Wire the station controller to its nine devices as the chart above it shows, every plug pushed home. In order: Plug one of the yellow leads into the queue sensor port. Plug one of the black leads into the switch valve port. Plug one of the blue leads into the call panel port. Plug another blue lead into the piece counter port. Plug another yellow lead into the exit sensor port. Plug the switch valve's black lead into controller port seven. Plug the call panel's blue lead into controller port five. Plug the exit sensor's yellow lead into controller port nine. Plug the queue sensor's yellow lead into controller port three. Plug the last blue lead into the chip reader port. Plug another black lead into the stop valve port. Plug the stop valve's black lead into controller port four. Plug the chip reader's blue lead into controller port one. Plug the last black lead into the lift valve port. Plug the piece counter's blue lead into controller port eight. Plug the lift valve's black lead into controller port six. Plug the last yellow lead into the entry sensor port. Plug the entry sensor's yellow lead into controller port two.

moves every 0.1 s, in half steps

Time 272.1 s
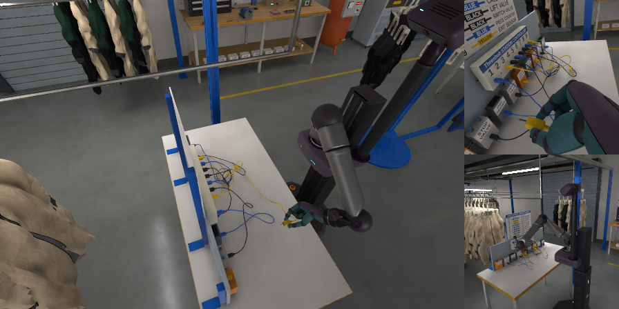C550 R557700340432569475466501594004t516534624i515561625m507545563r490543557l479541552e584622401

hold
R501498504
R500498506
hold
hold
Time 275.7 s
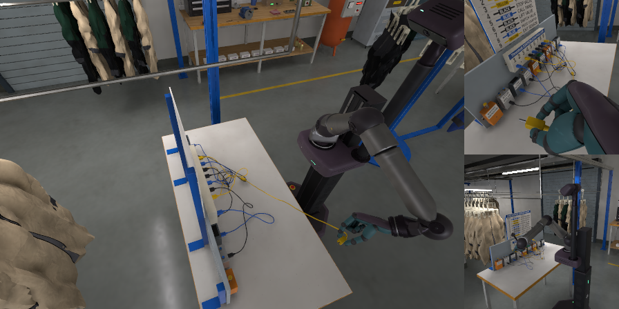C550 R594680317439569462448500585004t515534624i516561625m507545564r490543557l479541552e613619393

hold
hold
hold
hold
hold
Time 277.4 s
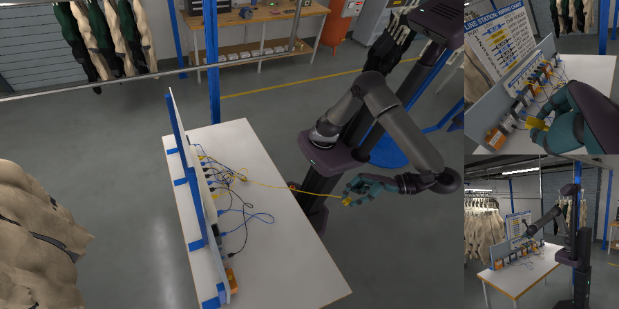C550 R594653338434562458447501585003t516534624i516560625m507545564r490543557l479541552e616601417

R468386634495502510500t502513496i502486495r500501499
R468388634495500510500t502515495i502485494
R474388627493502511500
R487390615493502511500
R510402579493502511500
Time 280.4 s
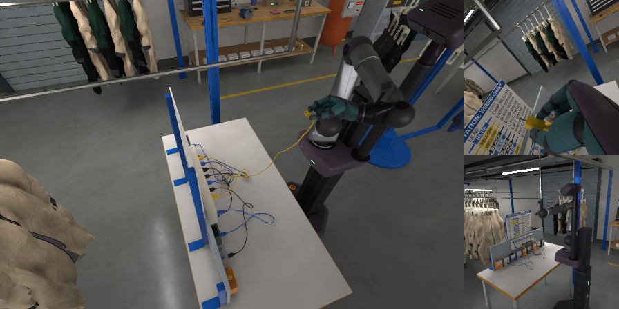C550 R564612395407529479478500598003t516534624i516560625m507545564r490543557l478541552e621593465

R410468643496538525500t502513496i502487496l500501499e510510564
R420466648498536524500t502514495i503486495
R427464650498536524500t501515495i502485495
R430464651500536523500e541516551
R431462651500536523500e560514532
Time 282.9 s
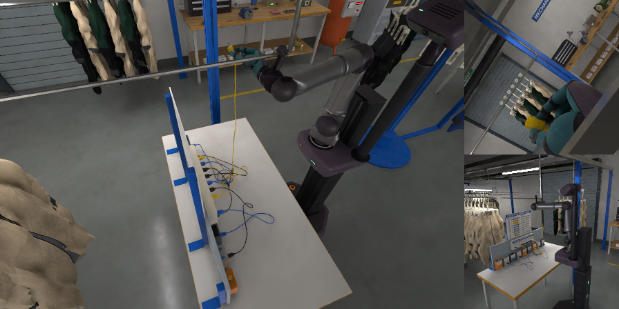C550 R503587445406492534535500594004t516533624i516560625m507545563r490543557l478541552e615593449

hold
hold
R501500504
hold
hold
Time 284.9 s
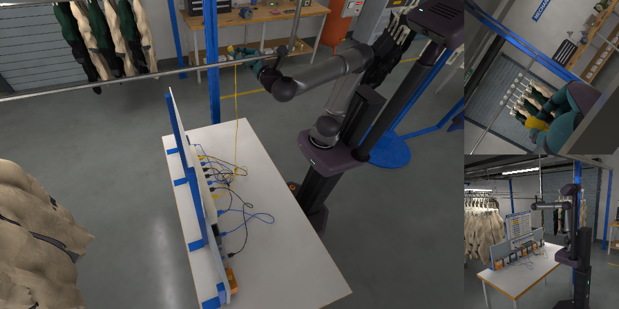C550 R503588446406491534534500594004t516533624i516560625m507545563r490543557l478541552e615593449

hold
hold
hold
hold
Rt500506499m500500501
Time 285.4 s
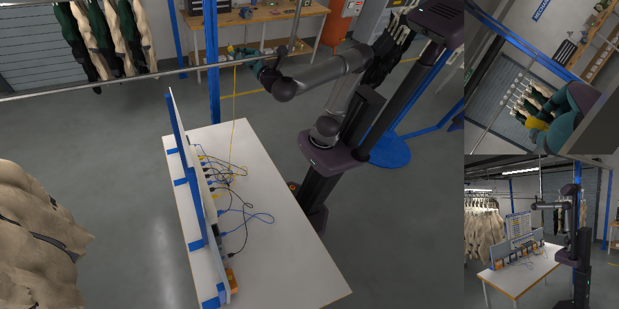C550 R503588446406491534534500594004t516533624i516560625m507545563r490543557l478541552e615593449

hold
hold
hold
hold
hold
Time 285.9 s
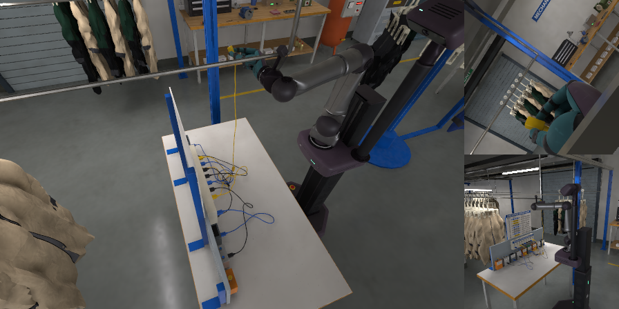C550 R503588446406491534534500594004t516533624i516560625m507545564r490543557l478541552e615593449

hold
hold
hold
hold
hold
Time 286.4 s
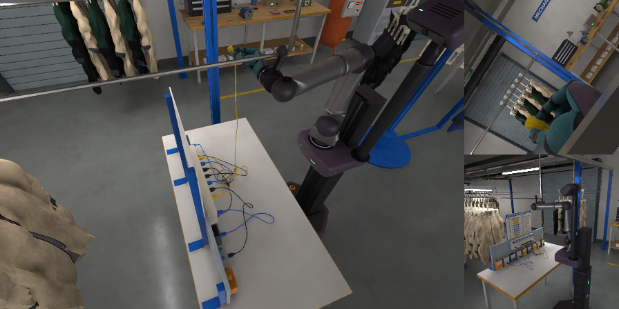C550 R503588446406491534534500594004t516533624i516560625m507545564r490543557l478541552e615593449

hold
hold
hold
hold
hold
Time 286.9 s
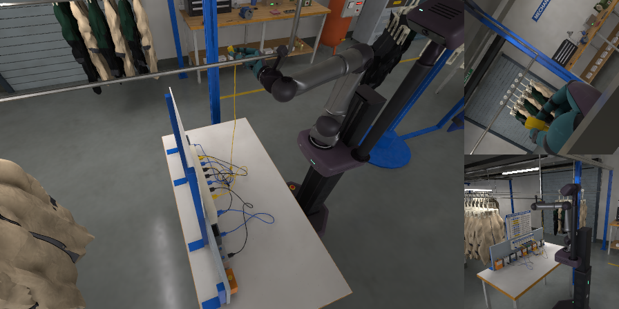C550 R503588446406491534534500594004t516533624i516560625m507545564r490543557l478541552e615593449

hold
hold
hold
hold
hold
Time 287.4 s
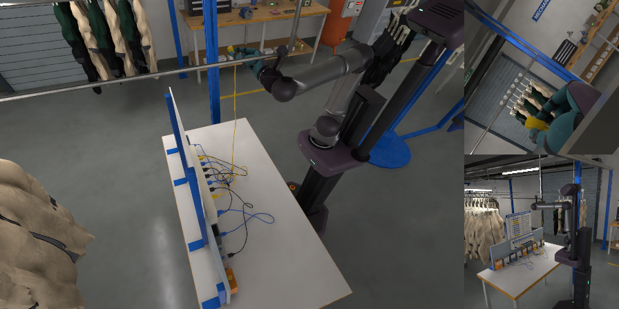C550 R503588446406491534534500594004t516533624i516560625m507545564r490543557l478541552e615593449

hold
hold
hold
hold
hold
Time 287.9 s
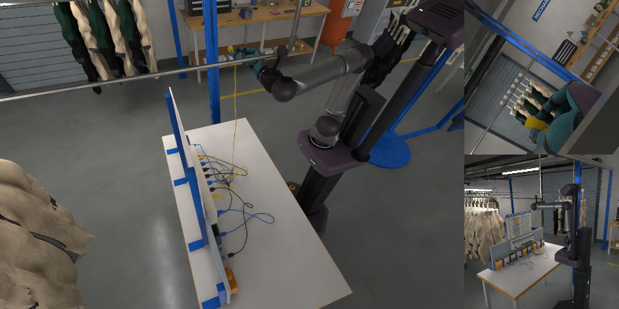C550 R503588446406491534534500594004t516533624i516560625m507545564r490543557l478541552e615593449

hold
Re492500507
hold
Re489500512
hold
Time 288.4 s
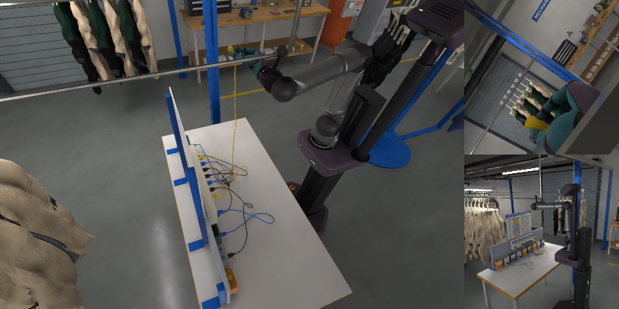C550 R503588445406492534534500594004t516533624i516560625m507545564r490543557l478541552e615593450

Re489500512
hold
Re490500514
hold
Re488500515
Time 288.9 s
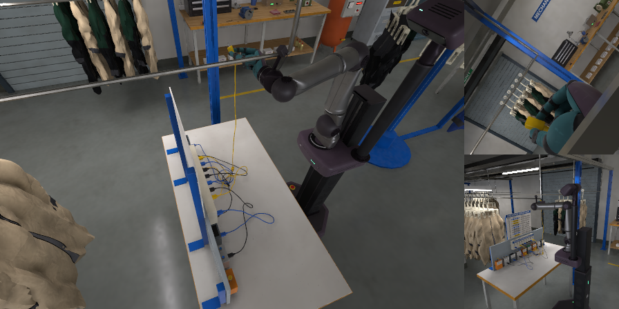C550 R503588446406492534535500594004t516533624i516560625m507545564r490543557l478541552e613593452

hold
Re488500515
hold
Re484502516
hold
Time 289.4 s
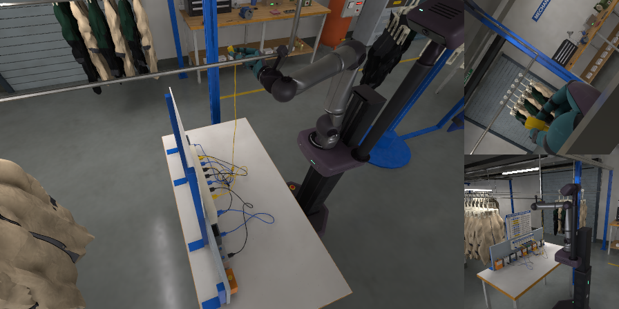C550 R503588445406492534534500594004t516533624i516560625m507545564r490543557l478541552e611593455

Re482502521
Re480504522
R503496503
R506494504498502501500e488502515
R508492504496502499500e494500508
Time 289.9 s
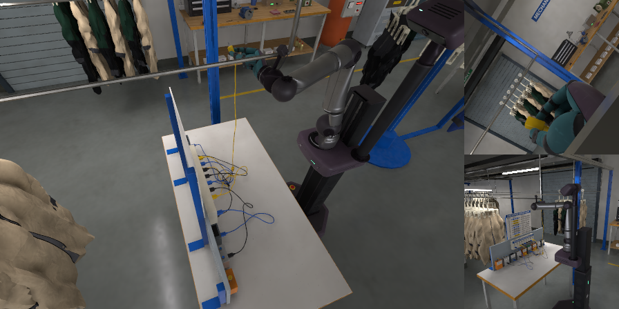C550 R503587446407492535535500594004t516533624i516560625m507545564r490543557l478541552e608593458

R508492506495502498500e502500506
R511490507494502496500e507500502
R511490509494502496500t500507498
R511490507
R511492507496500495500
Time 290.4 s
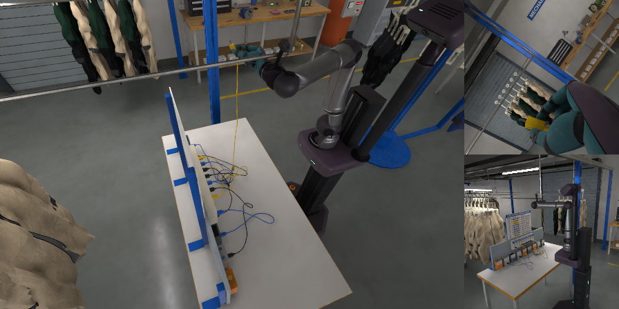C550 R505586446407495536536503593004t515533624i516560625m507545564r490543557l478541552e609593459

R509490507
R511490507498502494500
R511490507
R511490507501502496500
R511492507501502496500
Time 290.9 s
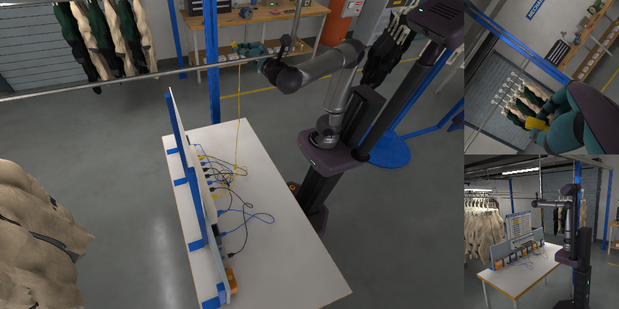C550 R507584447407498537537503593004t515533624i516560625m507545564r490543557l478541552e611593458

R511492507501502496500
R511492507503502497500
R511492507503502497500
R511492507
R511492507504502499500
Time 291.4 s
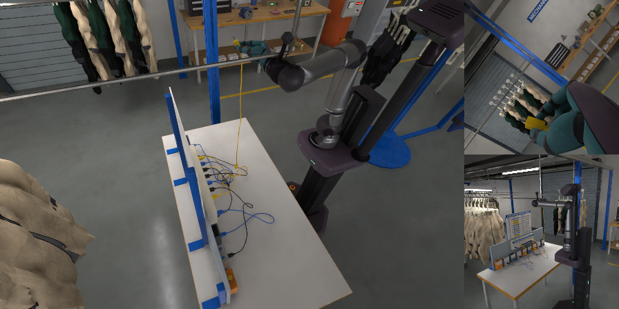C550 R508583448407500538538500593004t515533624i516560625m507545564r490543557l478541552e613593458

R511492509
R511494509504502501500
R511494509504502501500
R511494507505502502500
R511494507503502503500
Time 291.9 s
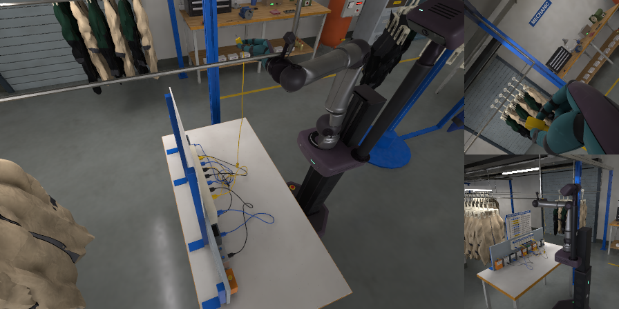C550 R510582449408498539539497592004t515533624i516560625m507545564r490543557l478541552e616593457

R511494507503502503500
R513494506502502506500
R513494508
R513496508500502506500t502507498
R513496508500502506500
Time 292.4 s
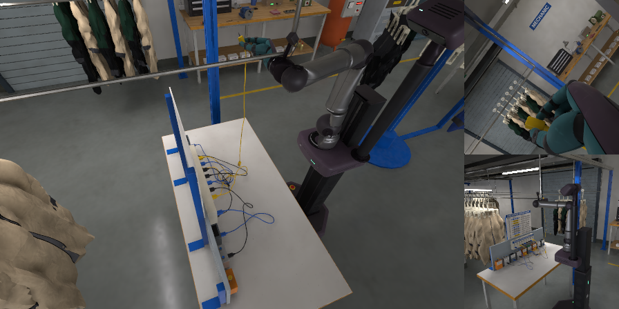C550 R512581450409495540540498591004t516534624i516560625m507545564r490543557l478541552e618592456

R513494508500502506500
R515494507498502507500
R522494509498506507500
R536492513498512505500
R550492517499518503500
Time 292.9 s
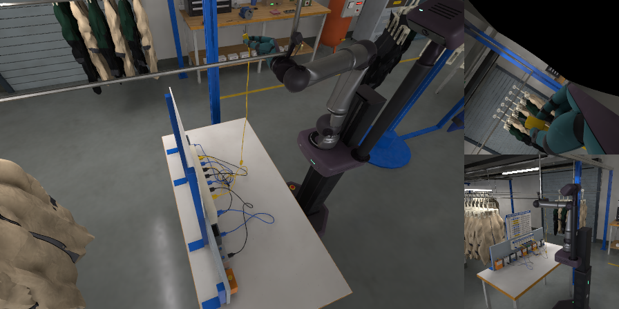C550 R517580452411491544544500590004t516534624i516560625m507545564r490543557l478541552e621592455

R561492517498524501500
R567498515500526500500
R568504513500528500500t500507498
R568510506500528500500
R567516498500524500500t500508498i501492498m500500499
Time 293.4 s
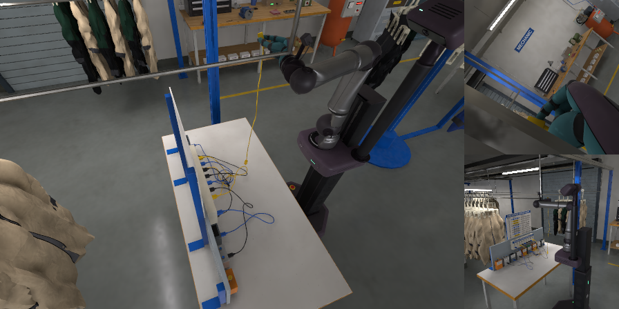C550 R529580454419491557558500582004t516534624i516560625m507545564r490543557l478541552e624592454

R564524489500520500500t501510497i502490497r500500499e520500485
R558530478t501512496i502488496l500500499e531502472
R551536470t501513495i502487495e538504462
R541540460t501515495i502485495e537506453
R536542456e534508450
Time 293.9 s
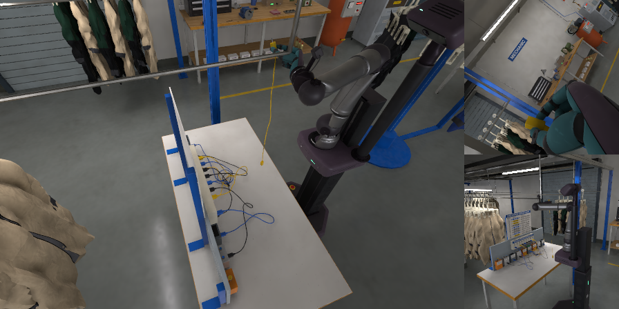C550 R541586449424491564564500577003t515534624i516560625m507545563r490543556l478541551e630593449

R530544452e527510448
R526544447497498499500e524510454
R525546443496490495500t502512497i502488496m500501499e521508469
R525546436493482492500t502513496i503486495e519506487
R524550428491474486500t502514495e517502500
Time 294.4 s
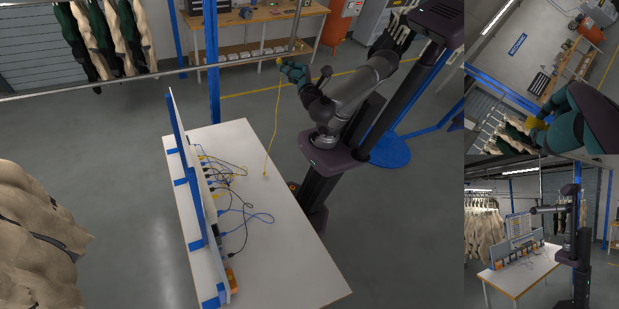C550 R546595436420494560560500580003t516534624i516560625m507546563r490543556l478541551e635595441

R523554418488468485500t501513496
R520562404489462481500t501508497i500492497l500501500
R515568395488456479500t501510497i500490496
R506570396490444476500t501512496i501488496
R498570401492432475500t501514496i502486496l501500500e441484573
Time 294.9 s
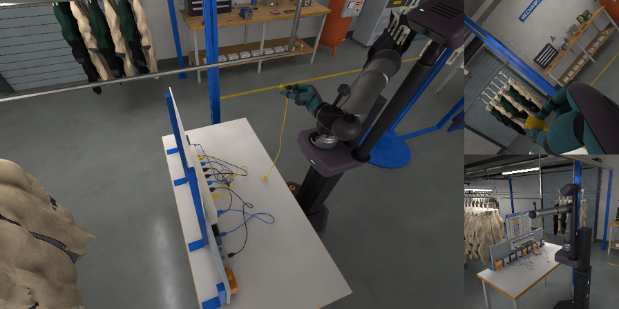C550 R548609416406509534534500594004t516534624i516560625m507546562r490543556l478542551e637595442

R492566416493430475500t502515495i503486495e373480605
R488562430497436478500e335490604
R485558438500442481500e344502581
R485554444499446484500e377512561
R483562438500438481500t502514496i501486495e386520561
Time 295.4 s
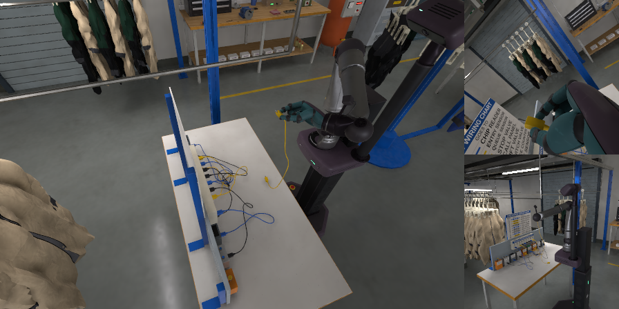C550 R545621400403523493493500600003t516534624i517560625m507546562r490543556l478542551e612593459

R479580427502424476500t501509497i500491497e377530566
R478596419506428475500t501506498i500494498e406524539
R484604417508446474500t501507498i501493498m500499501e461508492
R493604418509468476500t501509497i501491497e504494450
R499602424509480478500t501511497i501489497e510492431
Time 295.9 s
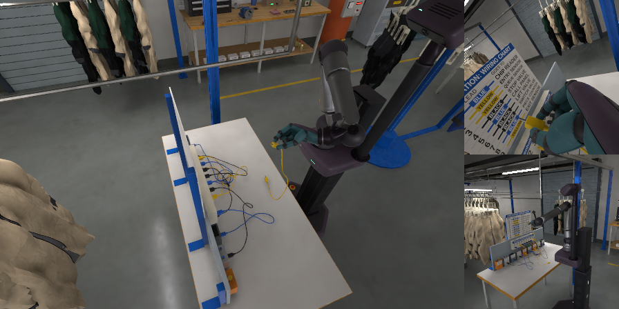C550 R542641383417540460457500590003t516534624i516560625m507545563r490543556l478542551e598596463

R500596432510486480500t502512496i502488496e473504429
R500584445509490482500t501514496i502486495
R500560464506494487500i502485495m500501499
Ri502486495
Rt501509497i501491497
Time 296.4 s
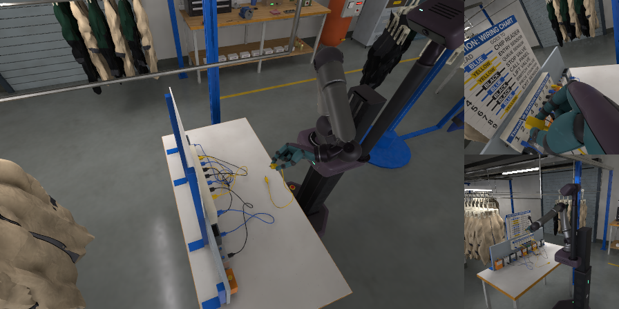C550 R542655373424549458452500588003t516534624i516560625m507545562r490543556l478542551e591597452

Rt501506498i501494498m500500501
hold
Rr500500501l500499501
Rm499499501
hold
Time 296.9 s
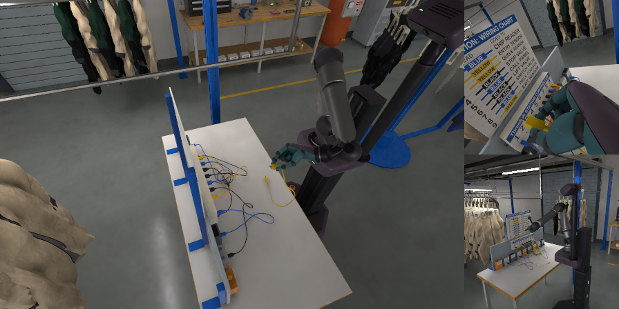C550 R542655373424549458452500588004t516534624i516560625m507545563r490543557l478541552e591597452

R502526489502496495500
R502570463506492487500
R503612442512490481500
R503638429515488476500
R502648425515488476500e400582395
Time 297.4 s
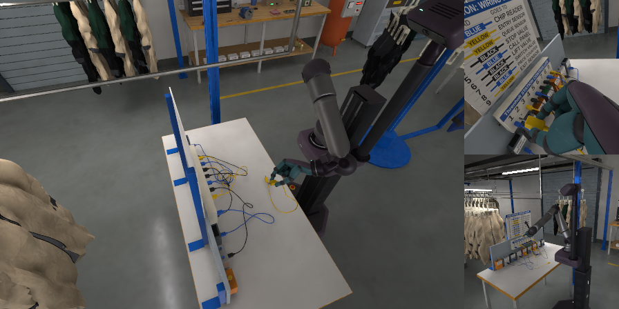C550 R542672364432559457447500585003t516534624i516560625m506544564r490543557l478541552e579604442

R502652427514490478500e410592393
R497654431512498481500t500508498i501492498e421600388
R494656432511506483500t500509497i502490497m500501500r500500499e436608382
R487656432508512487500t500511497i502489496m500501499l501501499e449616382
R483658434508514487500t501512496i502487495
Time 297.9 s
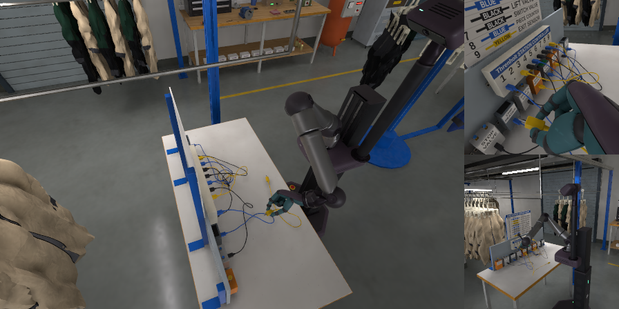C550 R541700351439570462448500585003t516534624i516560625m506545563r490543557l478541552e564623420

R479650440506516487500t501514496i502486495
R479642444507516489500t501515495i502486495
R479622452505514490500
R483600462504510492500
R487568475
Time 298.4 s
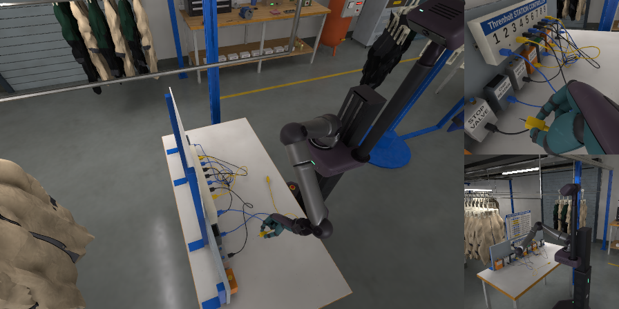C550 R537729340441576472457500590003t516534624i516560625m506545563r490543556l478542551e560645402

hold
R497514497499502498500t501510497i501490497
Rt501506499i501494499
R501500502m500500501
Ri501493498l500499501
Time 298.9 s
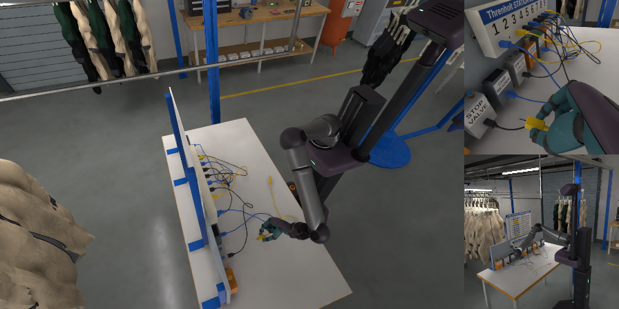C550 R536732338442577473458500591004t516534624i516561626m506545563r490543556l478542551e560649400

Rr500500501
hold
R496506512500502500500
R488518525500504500500
R471532538500508500500
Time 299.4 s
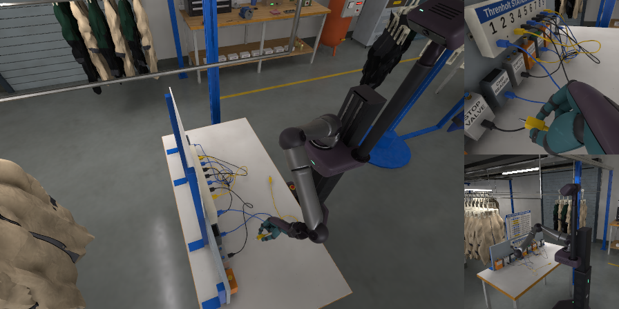C550 R535734340441577474460500591004t516533625i516560625m506545564r490543557l478541552e560649400

R454542545499508503500
R449544541499508503500
R451540536499508503500
R464528525500506500500
R480516515
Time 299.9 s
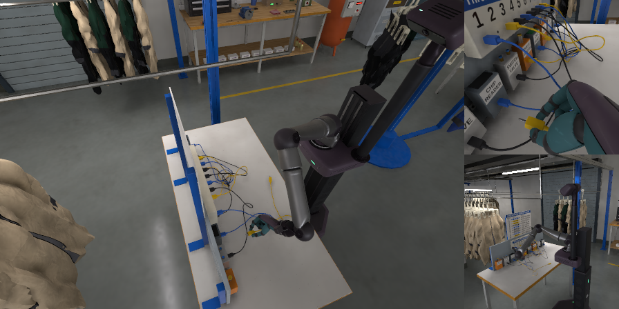C550 R526742347439576477464500593004t516533625i516560625m506545564r490543557l478541552e556653403

hold
hold
hold
hold
B500504500
B500515500
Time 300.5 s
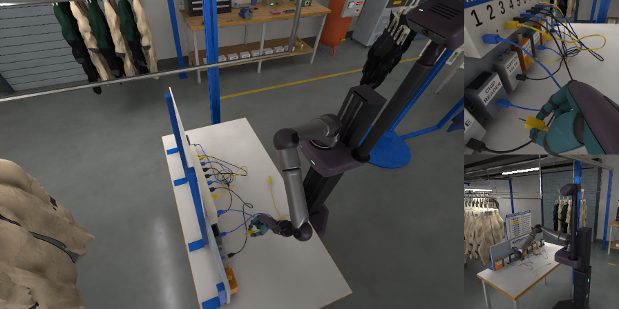C550 R525742347439576477465500594004t516533625i516560625m506545564r490543557l478541552e555654403

B500530500
R503500497 B500543500
B500551499
B500554499
B500551500
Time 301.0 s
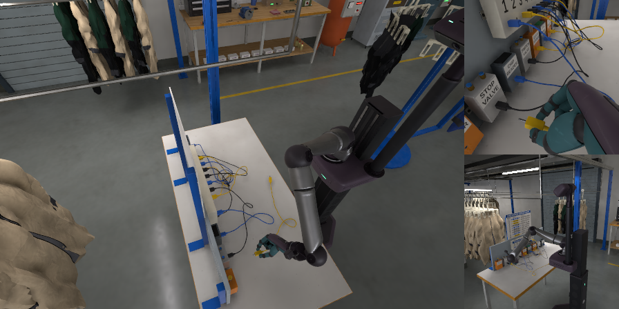C550 R534742323439576477465500594004t516533625i516560625m506545564r490543557l478541552e563654382

B501544500
B501533500
B500518500
hold
hold
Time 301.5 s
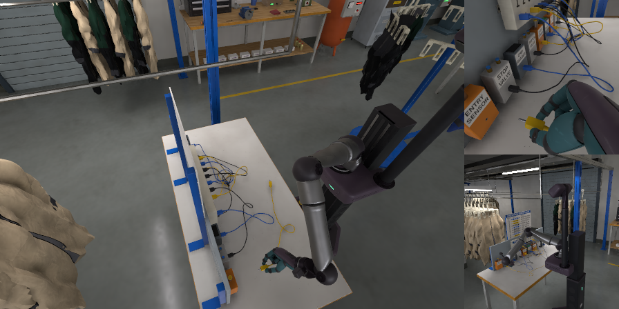C550 R538742311439576477465500594004t516533625i516560625m506545564r490543557l478541552e567653368

hold
hold
hold
hold
hold
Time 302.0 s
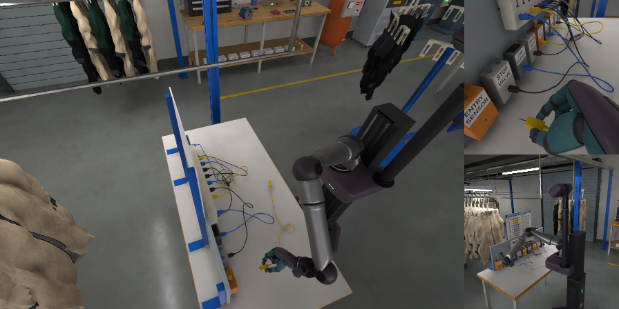C550 R538742312439576477465500594004t516533625i516560625m506545564r490543557l478541552e568654368

R480518496
R457536487
R433556479
R419560473
R420554477t500508498
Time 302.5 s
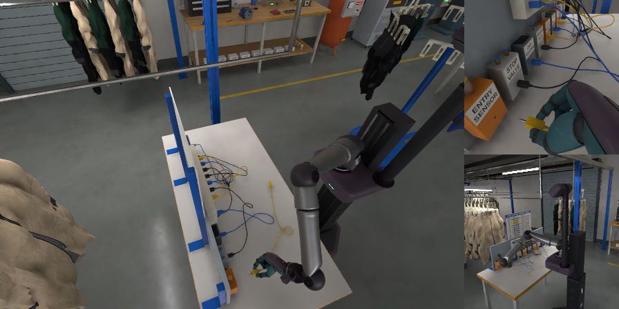C550 R527751308439576477465500594004t516533625i516560625m506545564r490543557l478541552e567661366

R432540481t500509497i501491497r500500499
R456522488t501511497i502490497
R477510495t501512496i502488496m500500499l500501499
Rt501507498i501493498
Rt501506498i501494498
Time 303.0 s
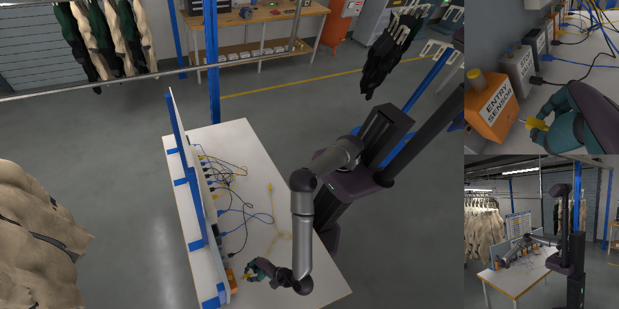C550 R520755306439576477465500594003t515534624i516560625m506545563r490543556l478542551e567667364

Rm500500501l501500501
hold
R501498502500502500500r500500501
R498496501504504492500
R495496498507506483500
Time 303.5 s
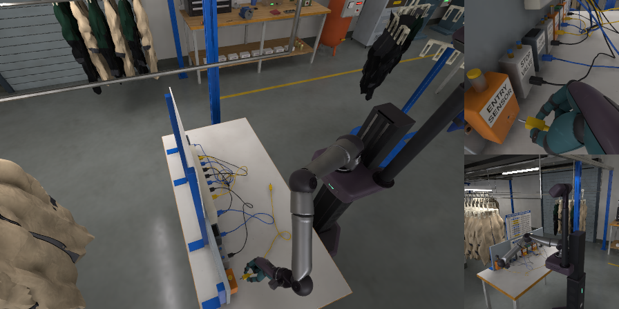C550 R519755306440577479466500594004t515534624i516561625m506545564r490543557l478542552e567667364

R490494497509506476500
R490494497509506476500
R494496500506506481500
hold
hold
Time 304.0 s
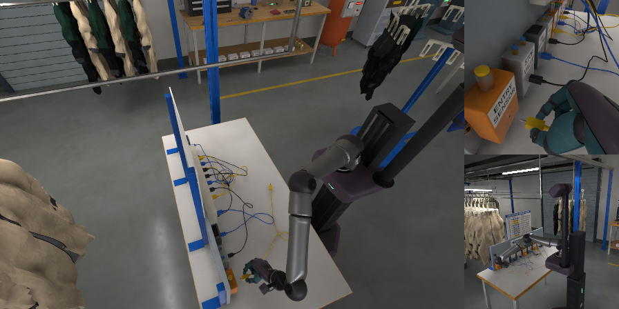C550 R518755305450585484470500595004t515534624i516561625m506545564r490543557l478542552e567670364

hold
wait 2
R496496501
R492496501501500497500
R489496498
R487496498501502497500
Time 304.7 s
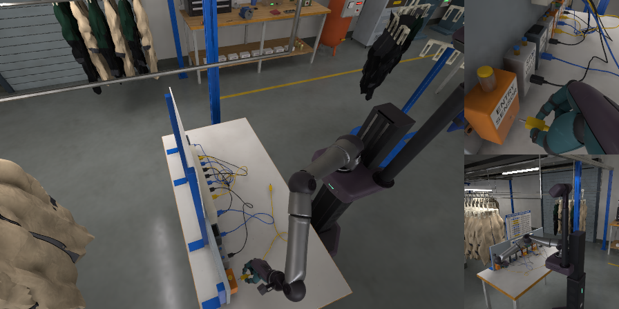C550 R517755305451586485470500595004t515534624i516561625m506545564r490543557l478542552e567670364

R487496498501502497500
R487496498
R487498498
R489498498
R489498498t502506498
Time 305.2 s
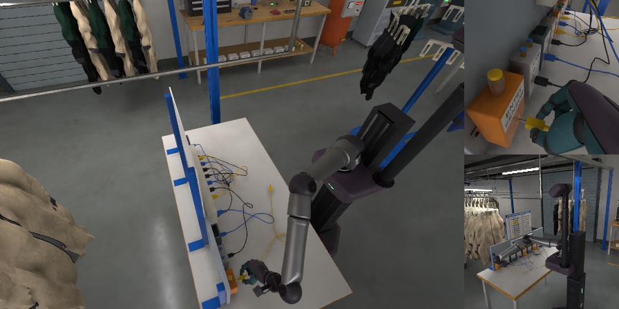C550 R515755304452587486471499596004t515534624i516561625m506545564r490543557l478542552e567672363

R490496497
hold
R496498501
hold
Rt502507499i501493498
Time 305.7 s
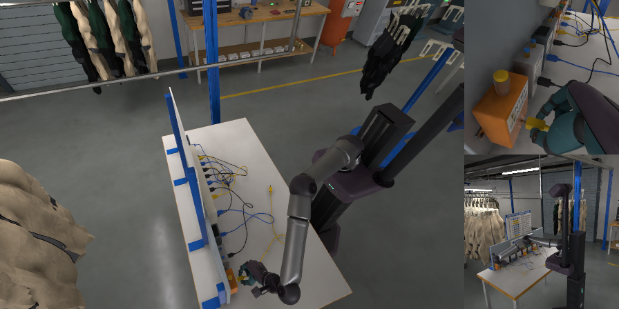C550 R513755304452587486471499596004t516534624i516560625m506545564r490543557l478542552e568673362

Rt502509498i501491497r500500499
Rt502510497i501490497l500500499
Rt503515495i502485495
R496498499t504524490i504476490
R492498496t505532485i506468484
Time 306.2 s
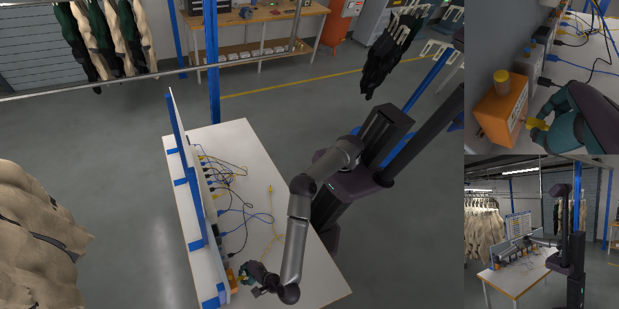C550 R513755304452587486471499596002t516535624i516560625m506545564r490543556l478542551e568673362

R490498495i506468483
R487498494m500500499
R488498496t506531485
hold
R493498498
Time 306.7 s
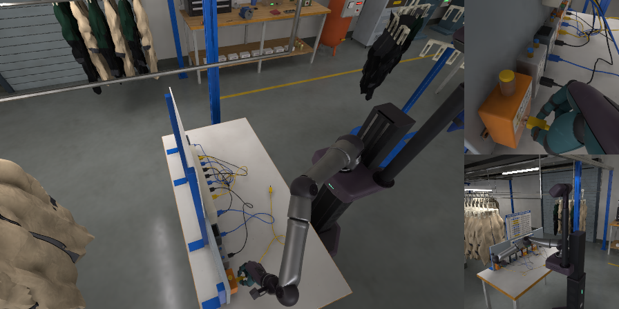C550 R512755303453587486471499596001t515536623i516560625m506545563r490543556l478542551e569675361

hold
hold
hold
R489498498
R485498494
R481498494
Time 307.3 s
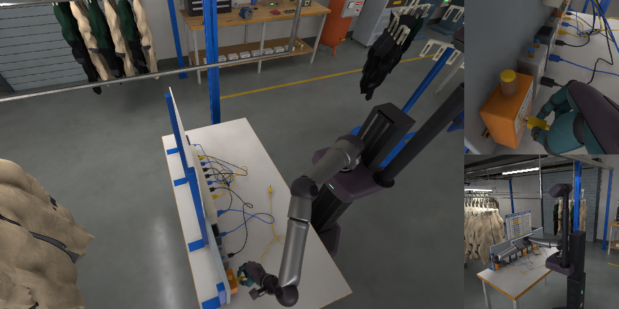C550 R512755303453587486471499596001t514536623i516560625m506545563r490543556l478542551e569675360

R480498492
R481498494
Rt509529486i507467483r500501499
R490496497
hold
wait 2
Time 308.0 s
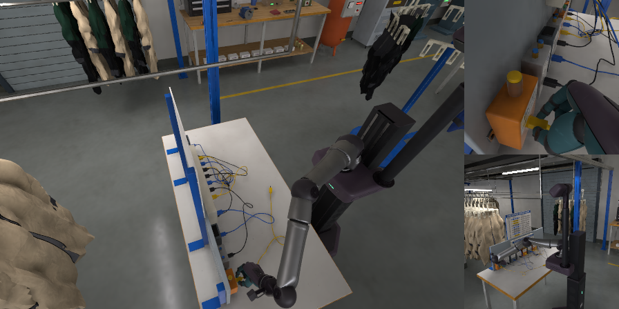C550 R510755302453587487471499596001t513537623i515561625m506545563r490543556l478542551e570677360

R496496499
R499496503
R502496506
R504494505
R504494505t509530486
